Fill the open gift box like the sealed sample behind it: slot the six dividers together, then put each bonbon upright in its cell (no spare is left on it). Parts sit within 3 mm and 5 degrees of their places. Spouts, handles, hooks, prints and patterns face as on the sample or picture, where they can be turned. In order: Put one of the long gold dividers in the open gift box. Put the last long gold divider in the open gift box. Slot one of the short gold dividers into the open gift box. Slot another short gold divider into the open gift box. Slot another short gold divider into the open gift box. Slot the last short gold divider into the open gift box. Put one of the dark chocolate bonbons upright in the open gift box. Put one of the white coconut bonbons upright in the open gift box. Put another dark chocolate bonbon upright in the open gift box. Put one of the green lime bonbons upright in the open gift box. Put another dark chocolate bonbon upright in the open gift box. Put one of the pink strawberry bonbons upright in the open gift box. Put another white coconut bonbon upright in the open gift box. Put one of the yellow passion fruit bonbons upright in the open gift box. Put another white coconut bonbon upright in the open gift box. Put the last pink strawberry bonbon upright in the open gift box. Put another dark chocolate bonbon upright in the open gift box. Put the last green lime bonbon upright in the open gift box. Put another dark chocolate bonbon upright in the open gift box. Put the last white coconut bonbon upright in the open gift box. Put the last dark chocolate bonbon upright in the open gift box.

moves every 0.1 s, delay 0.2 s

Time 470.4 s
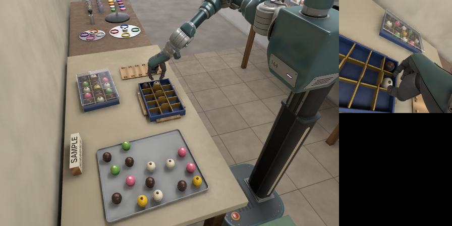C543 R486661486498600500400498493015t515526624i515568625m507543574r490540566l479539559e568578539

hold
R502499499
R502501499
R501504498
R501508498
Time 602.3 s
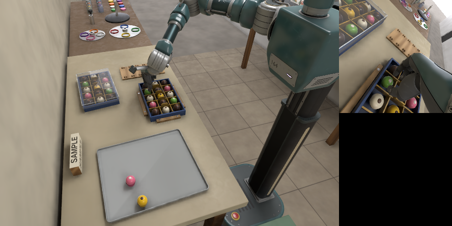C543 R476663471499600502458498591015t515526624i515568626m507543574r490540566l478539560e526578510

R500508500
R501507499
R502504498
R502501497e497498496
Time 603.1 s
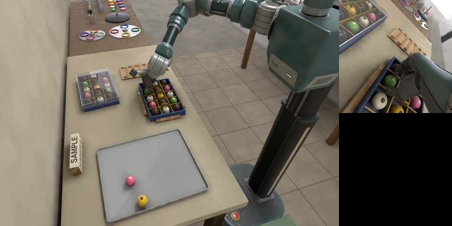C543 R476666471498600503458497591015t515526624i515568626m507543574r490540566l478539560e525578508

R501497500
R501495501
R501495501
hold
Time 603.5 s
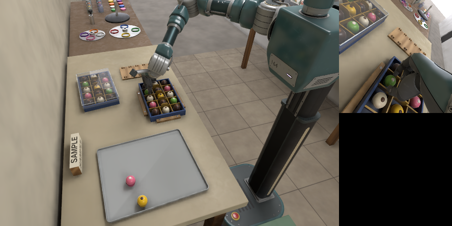C543 R476666471498600503458497591015t515526624i515568626m507543574r490540566l478539560e525578508

hold
hold
R502490499500502500500
R503483500500504500500
R506483500500510500500
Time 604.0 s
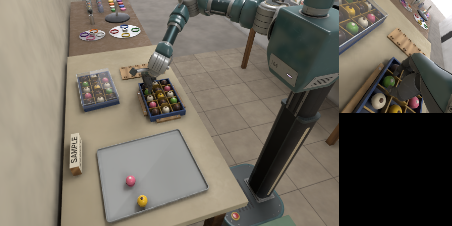C543 R476665471499600503458497591015t515526624i515568626m507543574r490540566l478539560e525578509

R509492502500516500500
R510497502500519500500
R511499502500520500500
R511500502500521499500
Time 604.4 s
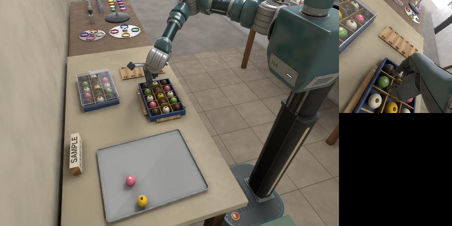C543 R478660472499600503473497596015t515526624i515568626m507543574r490540566l478539560e525576509

R511500502500521499500
R511499502500521500500
R511499502500521500500
R511499503500521500500
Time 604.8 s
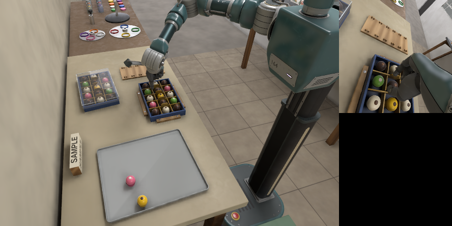C543 R482660473500600503502497600015t515526624i515568626m507543574r490540566l478539560e524578507

R511500503500521500500
R511499502500520500500
R510501502500518499500
R508505501500513500500
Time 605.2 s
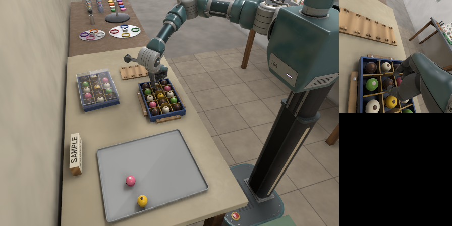C543 R486660474500600503531497595015t515526624i515568626m507543574r490540566l478539560e524579507

R505510501500508500500
R503508500
hold
hold
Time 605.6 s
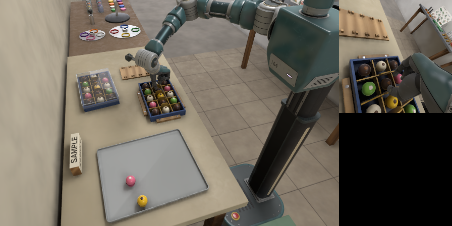C543 R489662474501600502545497589015t515526624i515568626m507543574r490540566l478539560e524581507

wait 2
R501503499
R500507499e498500497
R501509499
R501507500
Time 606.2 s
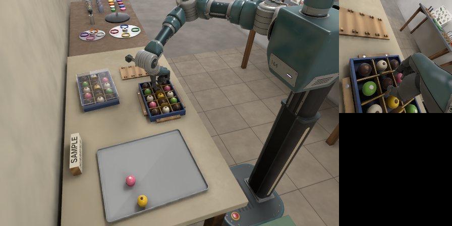C543 R489664474501600502546498589015t515526624i515568626m507543574r490540566l478539560e524582506

hold
R502501501
R502499502
R502499502
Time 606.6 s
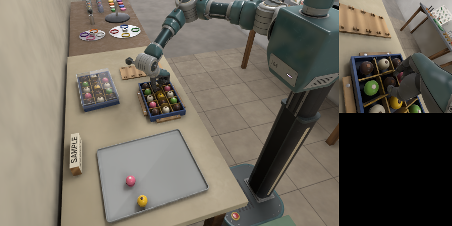C543 R488666475501600502546497589015t515526624i515568626m507543574r490540566l478539560e523582505

hold
hold
R501497499
R501495499
hold
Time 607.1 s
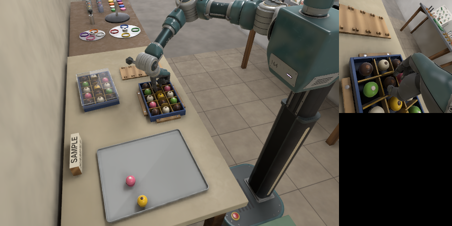C543 R489666475501600502546497589015t515526624i515568626m507543574r490540566l478539560e524582506

hold
R501499499
hold
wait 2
R502490499t500498500i500502500
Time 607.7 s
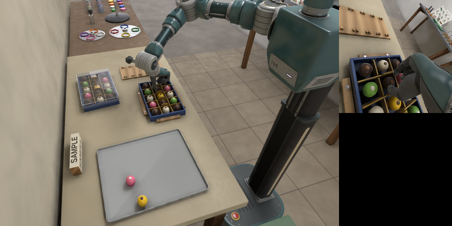C543 R489665475501600502546497589015t515526624i515568626m507543574r490540566l478539560e524582506

R504480497t500496500i500504500
R511469490t500496500
R519466480e498481500
R529469469
R535477463
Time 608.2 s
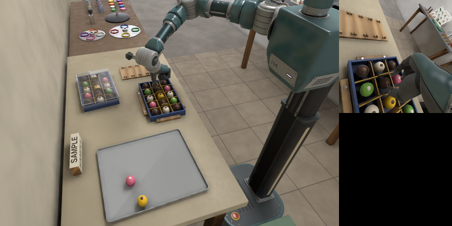C543 R490658474501600502546498589020t515523624i515571626m507543574r490540566l478539560e524579508

R537483462
R534485464
R528488471500500500500e489469478
R520492480e491469480
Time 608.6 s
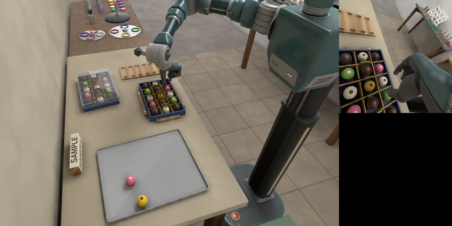C543 R502648460501600502546498589021t515522624i515571626m507543574r490540566l478539560e522575504

R510494491e497482491
hold
hold
hold
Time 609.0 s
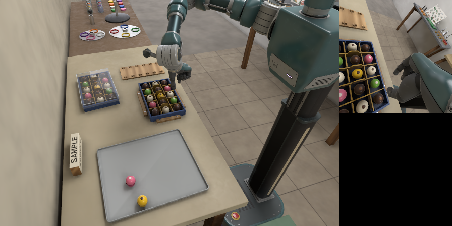C543 R510645452500600503546497589021t515522624i515571626m507543574r490540566l478539560e519567497

R501499498
hold
hold
R501499498
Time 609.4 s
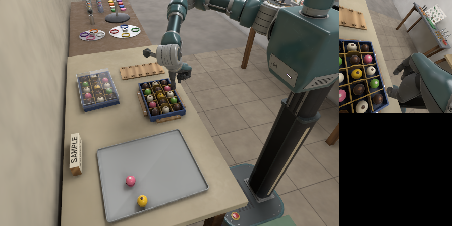C543 R510645452501600502546498589021t515522624i515571626m507543574r490540566l478539560e519567498

hold
hold
hold
hold
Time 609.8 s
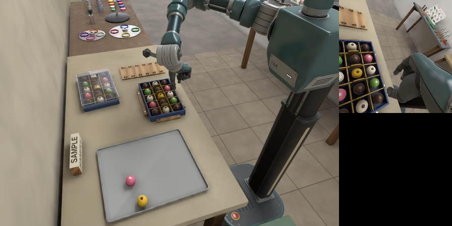C543 R510644451501600502546498589021t515522624i515571626m507543574r490540566l478539560e519567497

hold
hold
hold
hold
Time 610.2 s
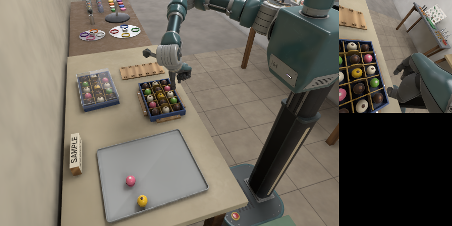C543 R510644451501600502546498589021t515522624i515571626m507543574r490540566l478539560e519567497

hold
hold
hold
hold
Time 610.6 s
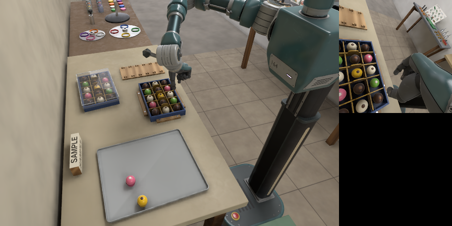C543 R510644451501600502546498589021t515522624i515571626m507543574r490540566l478539560e519567497

done
